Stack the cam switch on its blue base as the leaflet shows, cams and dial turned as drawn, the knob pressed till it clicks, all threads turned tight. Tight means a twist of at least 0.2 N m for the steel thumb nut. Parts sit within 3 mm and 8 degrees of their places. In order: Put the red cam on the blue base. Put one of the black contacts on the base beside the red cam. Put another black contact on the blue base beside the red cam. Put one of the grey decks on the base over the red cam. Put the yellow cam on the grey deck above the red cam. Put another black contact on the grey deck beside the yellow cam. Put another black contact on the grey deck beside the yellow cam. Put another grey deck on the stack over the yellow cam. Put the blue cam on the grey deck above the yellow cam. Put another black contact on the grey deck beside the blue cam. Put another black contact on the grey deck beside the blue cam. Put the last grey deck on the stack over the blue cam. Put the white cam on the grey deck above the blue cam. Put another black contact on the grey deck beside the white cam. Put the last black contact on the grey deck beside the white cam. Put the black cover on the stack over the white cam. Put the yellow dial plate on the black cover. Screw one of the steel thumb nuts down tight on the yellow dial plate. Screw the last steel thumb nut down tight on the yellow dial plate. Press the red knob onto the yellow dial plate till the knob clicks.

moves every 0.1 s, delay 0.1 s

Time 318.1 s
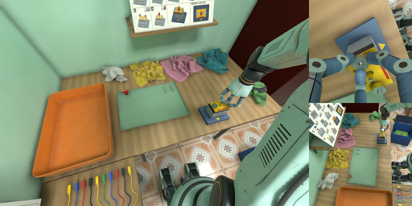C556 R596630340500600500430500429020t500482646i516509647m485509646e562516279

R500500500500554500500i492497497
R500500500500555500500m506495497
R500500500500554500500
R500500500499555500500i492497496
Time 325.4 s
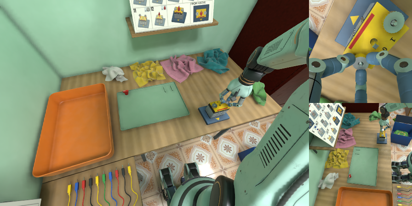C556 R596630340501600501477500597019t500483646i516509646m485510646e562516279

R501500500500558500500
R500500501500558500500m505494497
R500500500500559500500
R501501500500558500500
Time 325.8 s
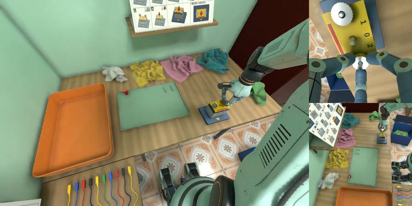C556 R596630340500600501562499579019t500482646i516509646m485509646e562516279

R500501500500559500500
R500500500500559500500
R500500500500557500500
R500500500500559500500
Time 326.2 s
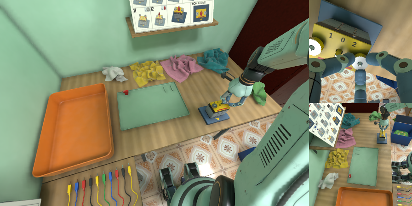C556 R596630340500600501600500502019t500482646i515509646m485509646e562516279

R500500500500558500500
R500500500500558500500
R500500501500559500500t500505498i495498498
R500501501499554500500
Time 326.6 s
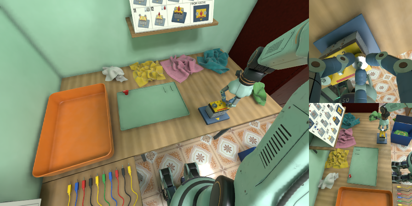C556 R596630340500600501564501423019t500482646i514509645m485509646e562516278

R500501501499534500500
R500500501500512500500m504492496
hold
R501501500m503490497
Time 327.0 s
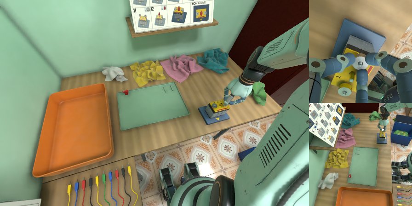C556 R596630340500600501517501402019t500482646i515508646m486511646e562516279

R501500500500499500500t500504498i496499498m503494498
R501498501500497500500t500501499i499500499m501498499
R501496501500491500500t500499500i501501500m500502500
R500496500500474500500t500497500i503501500m499502500
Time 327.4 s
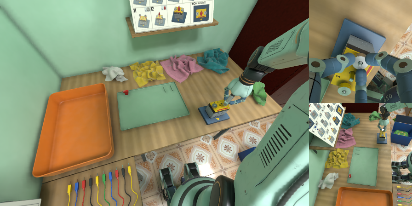C556 R596630340500600501519501402019t500483646i514509645m485510646e562516278

R500499500500457500500
R500500500500449500500t500498501i502501501m498501501
R500500500500448500500i502501501m498500500
R500500500500447500500t500499500m498499500
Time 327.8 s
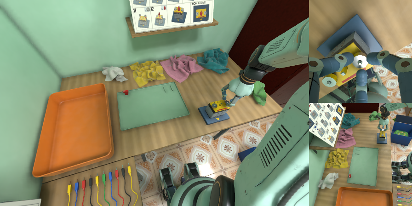C556 R596629340500600501568500427023t500480646i517510645m484512646e562516278

R500500500500447500500t500499500i501501501m498499500
R500500500500447500500
R500500500500448500500
R500500500500448500500
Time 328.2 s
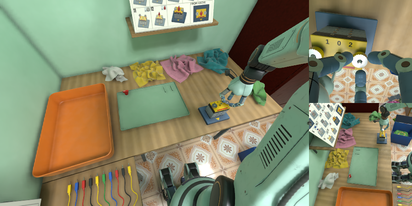C556 R596629340501600501600499498026t500479646i518511647m482511646e562516278

R500500500500449500500
R500500500500448500500
R500501500500447500500
R500505500500448501500
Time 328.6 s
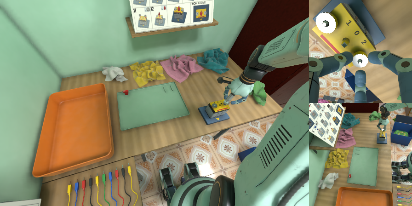C556 R596629340501600501571499570027t500479646i519511647m482511646e562516278

R500508500500452500500t500504500i495497500m504498500
R500506500500469500500
Rt500504500i495497499m504498500
Rt500499500i500500499m504498500
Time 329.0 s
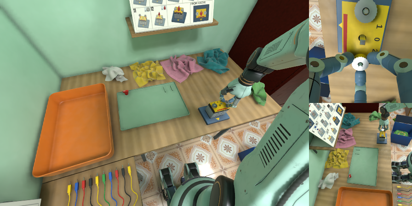C556 R596631340500600501514499599022t500481647i516510647m484509646e562516279

R501500500500500500500t500504498i494496497m504498498
Rt500509496i487492493m510494494
R500500500500504500500t500511495i485491492m511493493
R500500500500523500500t500511495i485491492m511493493
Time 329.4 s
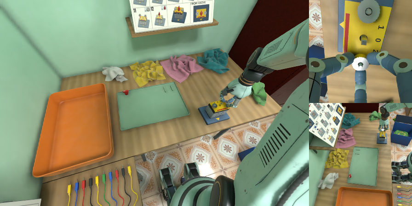C556 R596631340500600501512499599020t500481646i516510647m486508646e563516279

R500500500500544500500t500510496i486492493m511494494
R500500500500553500500m509493494
R500500500500553500500i485495493m508490495
R500500500500539500500i484497493m506488495
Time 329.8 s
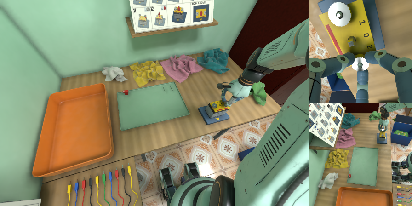C556 R596632340500600501562499578018t500482646i517506646m488511645e563516279

R500500500500524500500i483498493m507487495
R500500500500518500500t500512495i481497492m508485493
R500500500500517500500t500513494i480496491m510484492
R500500500500516500500t500514493i479496490m510483491
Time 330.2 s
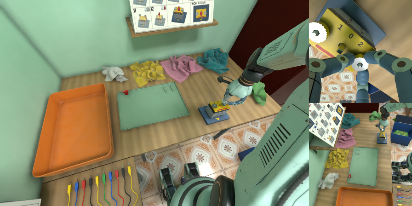C556 R596632340500600501590500543018t500482646i516506646m488511645e563516279

R500500500500516500500i479497490
R500500500500516500500m509482491
R500499500500517500500
R500499500500517500500i479497490m508481491
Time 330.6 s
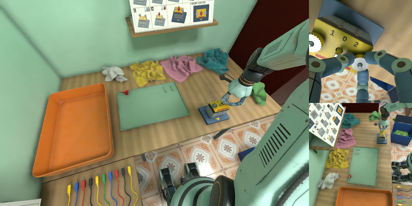C556 R596632340500600501598500521018t500482646i516506646m489511645e563516279

R500500500500516500500
R500500501500517500500t501514493i479498490m508480491
R500500501500517500500
R500500501500517500500
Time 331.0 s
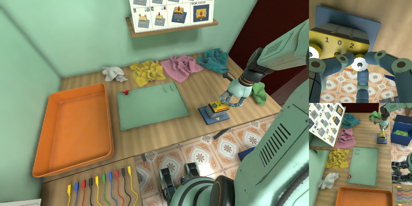C556 R596632340500600501600500496018t500482646i515507646m489511645e563516279

R499499501500517499500
R499499501500517499500
R499500499500515500500t501515493i481499491m508478490
R499500498500509500500
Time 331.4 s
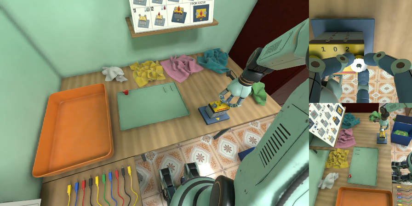C556 R596632340501600501596500472017t500482646i513506646m488513646e562516279

R499500498500504500500t501515493i482501492
hold
hold
R498500499500493500500t500508497i492499497m506489496
